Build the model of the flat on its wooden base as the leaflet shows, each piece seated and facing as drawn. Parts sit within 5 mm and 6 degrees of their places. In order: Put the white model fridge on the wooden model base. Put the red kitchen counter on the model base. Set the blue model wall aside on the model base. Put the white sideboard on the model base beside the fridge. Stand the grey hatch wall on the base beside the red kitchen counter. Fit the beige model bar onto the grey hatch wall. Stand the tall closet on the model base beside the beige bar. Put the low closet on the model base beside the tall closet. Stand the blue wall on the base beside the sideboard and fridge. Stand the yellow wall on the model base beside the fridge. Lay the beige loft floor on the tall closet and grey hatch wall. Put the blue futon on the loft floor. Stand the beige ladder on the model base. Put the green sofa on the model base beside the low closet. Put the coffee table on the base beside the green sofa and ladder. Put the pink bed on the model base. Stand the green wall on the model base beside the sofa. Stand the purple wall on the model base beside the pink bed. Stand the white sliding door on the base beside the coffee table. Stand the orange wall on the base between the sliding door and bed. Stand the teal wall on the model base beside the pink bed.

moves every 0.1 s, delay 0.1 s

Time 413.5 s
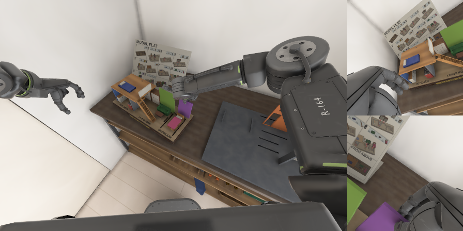C552 R516617366495599509557495582001t513531604i519545605m505545605r492535547l482535543e566539315 L417577325500600500489500401060t513497605i520425605m505425605r492467556l482467550e371547241

R503499499
hold
hold
hold
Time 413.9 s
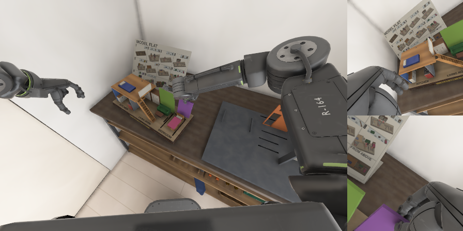C552 R516617366495599509557495582001t512531604i521544605m506546605r491536547l482535543e566538315 L417577325500600500489500401060t513497605i520425605m505425605r492467556l482467550e371547241

hold
Ri497494497m499494497
hold
Rt502513495
hold
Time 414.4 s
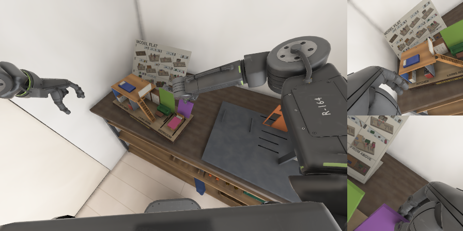C552 R516617366495599509557495582001t512531604i520545605m505546605r491536547l482535543e566538315 L417577325500600500489500401060t513497605i520425605m505425605r492467556l482467550e371547241

Rt502512496
Rm500495497
hold
hold
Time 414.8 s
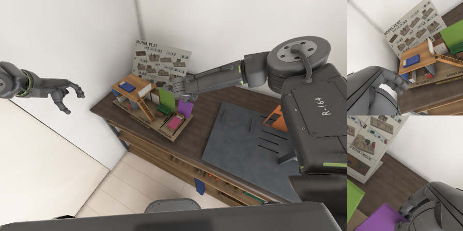C552 R516617366495599509557495582001t512531604i519545605m505546605r491536547l482535543e566538315 L417577325500600500489500401060t513497605i520425605m505425605r492467556l482467550e371547241

R497500498501502501500
R493501497502504501500
R490501497502505501500e484502503
R489501497502505501500e483498502
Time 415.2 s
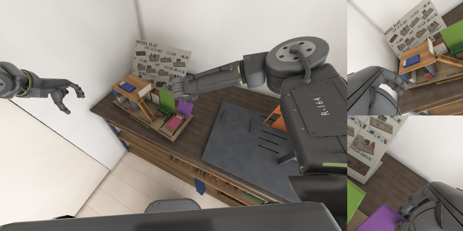C552 R515617366494599510559495581001t512531604i519545605m505546605r491536547l482535543e565539315 L417577325500600500489500401060t513497605i520425605m505425605r492467556l482467550e371547241

R492500497501504501500
hold
R499499499
hold
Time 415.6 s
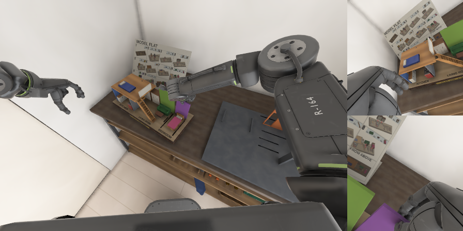C552 R512618365494599512563494578001t512531604i519545605m505546605r491536547l482535543e561538315 L417577325500600500489500401060t513497605i520425605m505425605r492467556l482467550e371547241

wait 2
R500500499
R500500499500501501500
R501502499t503511496i499493498
R501504499
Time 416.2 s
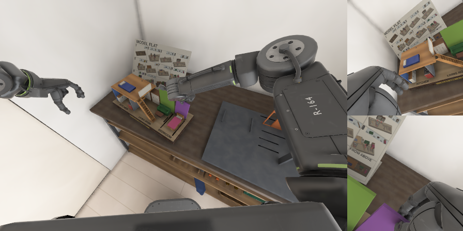C552 R512618366494599512563495577002t512531604i519545605m505546605r491536547l482535543e561538315 L417577325500600500489500401060t513497605i520425605m505425605r492467556l482467550e371547241

R501505498
R501506498
R501505498
R501504499499500498500
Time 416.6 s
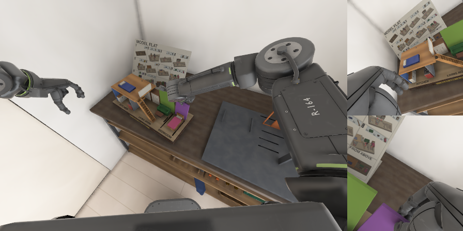C552 R512620365493599512563495577002t513531604i520545606m505546605r491536547l482535543e561539316 L417577325500600500489500401060t513497605i520425605m505425605r492467556l482467550e371547241

R497505503496500495500
R493508506494500492500
R492510506495500493500
R494509503497500495500
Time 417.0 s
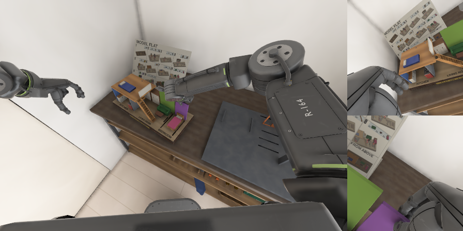C552 R511621367499600508563495577001t514531604i520545606m505546605r491536547l482535543e558541316 L417577325500600500489500401060t513497605i520425605m505425605r492467556l482467550e371547241

hold
R500503499
hold
hold
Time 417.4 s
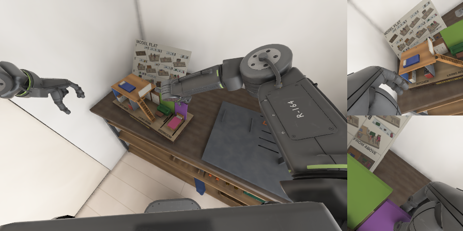C552 R510623367502600506563494577001t514531604i520545606m505546604r491536547l482535543e554543317 L417577325500600500489500401060t513497605i520425605m505425605r492467556l482467550e371547241

hold
R501495499
R501491499t500511496m500496499
R501490499
hold
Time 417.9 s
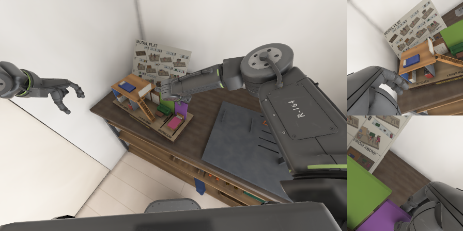C552 R510622367502600506563494577001t513532604i520545606m505546605r491536547l482535543e554543316 L417577325500600500489500401060t513497605i520425605m505425605r492467556l482467550e371547241

hold
hold
hold
R504499498502501502500
R507499496504502504500
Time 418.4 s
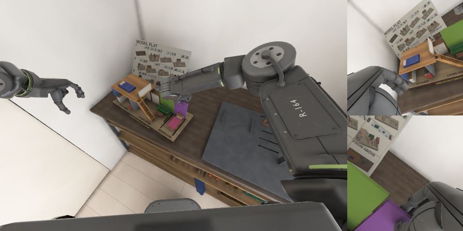C552 R510621367502600506563494577001t513531604i520545606m506546605r491536547l482535543e554542316 L417577325500600500489500401060t513497605i520425605m505425605r492467556l482467550e371547241

R508499495505502505500
R509499495505502505500e511496499
R506499496
R504499497502501503500
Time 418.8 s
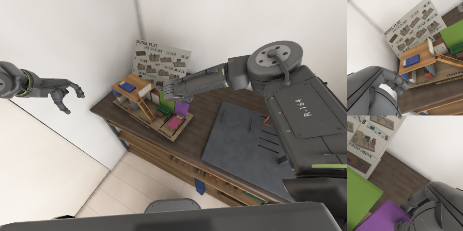C552 R511621366498599511565493576001t513531604i520545606m506546605r491536547l482535543e557541316 L417577325500600500489500401060t513497605i520425605m505425605r492467556l482467550e371547241

hold
hold
hold
R501499499500500500500t501510497i498493497m499494497
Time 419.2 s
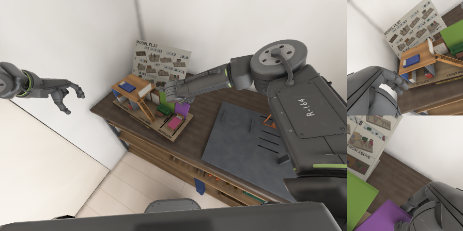C552 R512621366495599512565494575001t513531604i520545606m506546605r491536547l482535543e559541316 L417577325500600500489500401060t513497605i520425605m505425605r492467556l482467550e371547241

hold
R501499498501500499500
R500499498503500498500
R500501498t502512496m500496498
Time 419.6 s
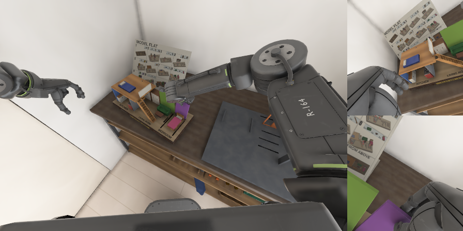C552 R512621366496599512565493575002t513531604i519544606m505545605r491536547l482535543e559541316 L417577325500600500489500401060t513497605i520425605m505425605r492467556l482467550e371547241

R501503498
R502505498
R502506498
R502505498500500499500
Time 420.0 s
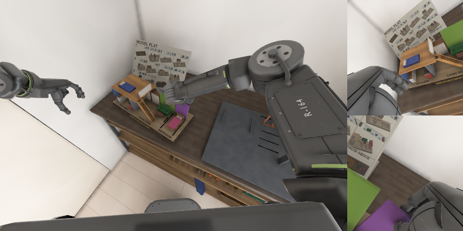C552 R512622366497599515565491575002t513531604i519545606m505546605r491536547l482535543e558541316 L417577325500600500489500401060t513497605i520425605m505425605r492467556l482467550e371547241

R501504499499500499500
R501502499
R501502499499500499500
Rt500511496
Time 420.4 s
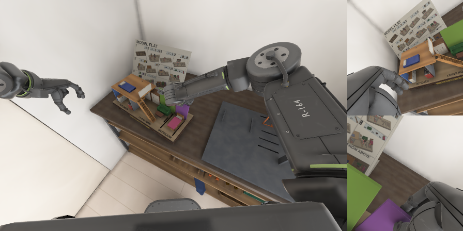C552 R512623366498599514565490575001t514531604i520545606m505545605r491536547l482535543e557542316 L417577325500600500489500401060t513497605i520425605m505425605r492467556l482467550e371547241

hold
hold
R502497499
R502494499
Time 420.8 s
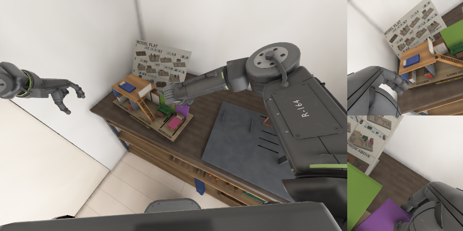C552 R512623366499599514565490575001t514531604i520545606m505546605r491536547l482535543e557542316 L417577325500600500489500401060t513497605i520425605m505425605r492467556l482467550e371547241

R502493499
hold
hold
hold
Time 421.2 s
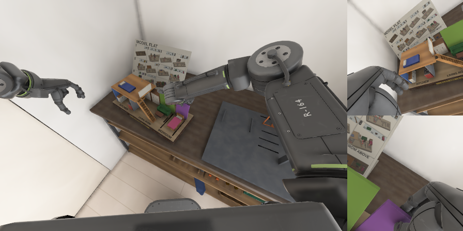C552 R512621365499599514565490575002t513531604i520545606m505546605r491536547l482535543e557541316 L417577325500600500489500401060t513497605i520425605m505425605r492467556l482467550e371547241

hold
hold
R501498500499498503500
R501497500499495505500
hold
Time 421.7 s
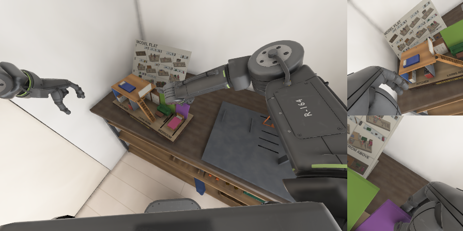C552 R512621366498599513565491576002t513531604i520545606m505546605r491536547l482535543e558541316 L417577325500600500489500401060t513497605i520425605m505425605r492467556l482467550e371547241

hold
hold
hold
hold
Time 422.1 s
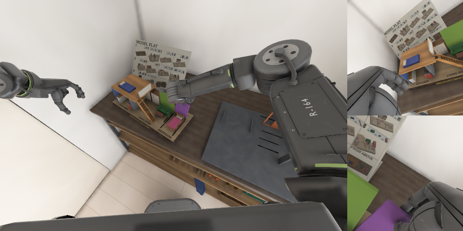C552 R512621366494599513562494578002t513531604i520545606m505546605r491536547l482535543e560541316 L417577325500600500489500401060t513497605i520425605m505425605r492467556l482467550e371547241

hold
R501500499500500501500
R501501500
R501503500
R501504499
R502505499
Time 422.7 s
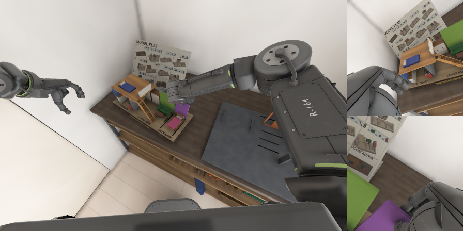C552 R512621366493599512562494578002t513531604i520545606m505546605r491536547l482535543e561541316 L417577325500600500489500401060t513497605i520425605m505425605r492467556l482467550e371547241

R502506499e498501500
R502505499499500500500
R501503499499500499500
hold
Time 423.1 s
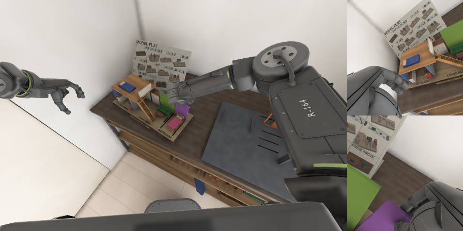C552 R512623366493599512562495578002t513531604i520545606m505546605r491536547l482535543e560541316 L417577325500600500489500401060t513497605i520425605m505425605r492467556l482467550e371547241

hold
hold
R497503502497500496500
R493506505495500492500
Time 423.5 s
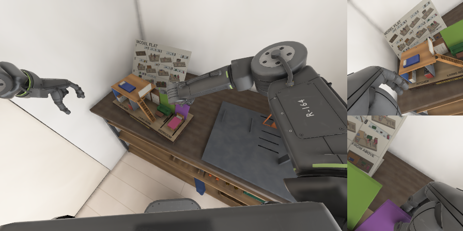C552 R512623366494599511562495578002t513531604i520545606m505546605r491536547l482535543e560541316 L417577325500600500489500401060t513497605i520425605m505425605r492467556l482467550e371547241

R492508505495500493500
R494508503496500495500
hold
hold
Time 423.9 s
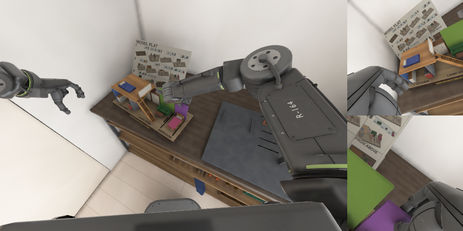C552 R510625367501600506562494578002t513531604i520545606m505546605r491536547l482535543e554544316 L417577325500600500489500401060t513497605i520425605m505425605r492467556l482467550e371547241

hold
hold
R501500499
hold
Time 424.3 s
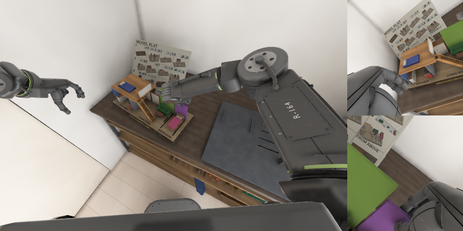C552 R510626367502600506562494579002t513531604i520545606m505546605r491536547l482535543e553545317 L417577325500600500489500401060t513497605i520425605m505425605r492467556l482467550e371547241

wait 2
Rt500505499i500497499m500498499
Rt499500500i500499500m500499500
Rt500499500i500501500m500501500
Rt500499500i500502500m500502500
Rt500499500i500503500m500503500
Rt500498500i499503500m500503500
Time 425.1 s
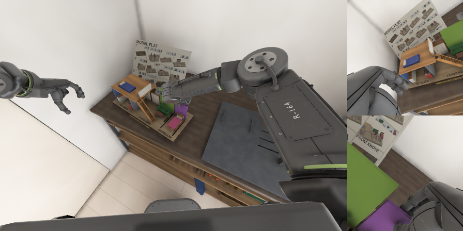C552 R510626367502600506562494579005t513529605i520546606m505547605r491536547l482535543e553545317 L417577325500600500489500401060t513497605i520425605m505425605r492467556l482467550e371547241

Rt500495500i499507500m500505500r500499503l500500501
Rt500497500i500506500m500505500l501498503
Rr500499506l501498504
Rr500499504l500499502
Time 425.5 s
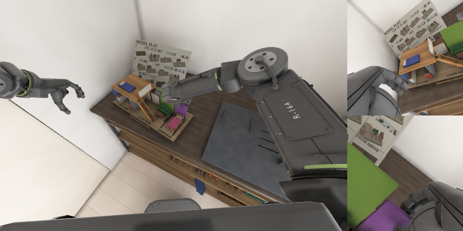C552 R510626367502600506562494579015t513525605i519553606m506553605r491535550l482534545e553545317 L417577325500600500489500401060t513497605i520425605m505425605r492467556l482467550e371547241

R501495499r500500503l500500501
R501488499r500500502l500500501
R502475499
R502461499r500500502l500500501e508474496
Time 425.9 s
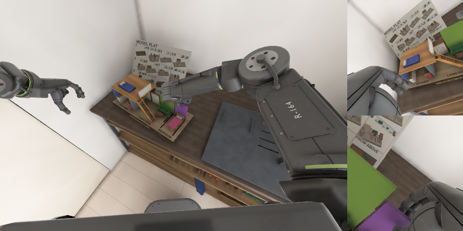C552 R510625367502600506562494578016t513525605i520554606m506554605r491534554l482533547e553544317 L417577325500600500489500401060t513497605i520425605m505425605r492467556l482467550e371547241

R512455501500497500500t500501500i500499500m500499500l500500501e517470495
R530460505500493500500l500500501e530467492
R548471510499489500500r500499501l500500501e544472489
R562483513499487500500l501500501e554480486
